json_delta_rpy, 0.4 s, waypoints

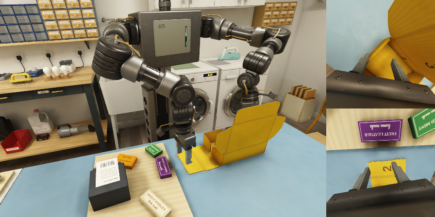R 521 -178 821, 4 3 -100, -100 3 -4, 60. L 551 172 866, 33 -1 -95, 41 -90 15, 60. Base. Camera 963 -462 1304, -81 37 -45, 44 90 -5

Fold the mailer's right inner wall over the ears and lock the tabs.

{"right": {"position": {"x": 19.6, "y": -10.8, "z": -16.2}, "rotation": {"roll": -2.6, "pitch": -2.2, "yaw": 6.1}}, "left": {"position": {"x": -5.3, "y": -20.2, "z": 2.3}, "rotation": {"roll": -6.9, "pitch": 17.7, "yaw": 36.1}}}
